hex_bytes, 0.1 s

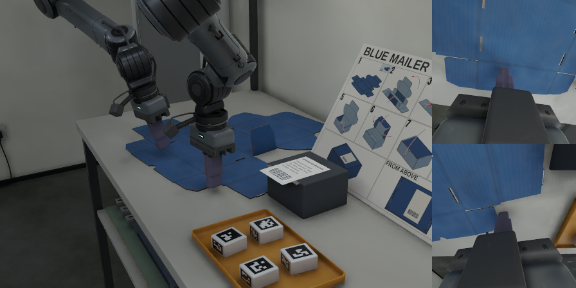R -26 487 988, 0 100 0, 57 0 -82, 0. L -154 477 1189, 23 97 4, 57 -10 -82, 0. Base. Camera 511, -2 38 93, 100 4 0

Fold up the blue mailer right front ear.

8027D8817800800800FEF7EF7FA852800800800FFF800800800
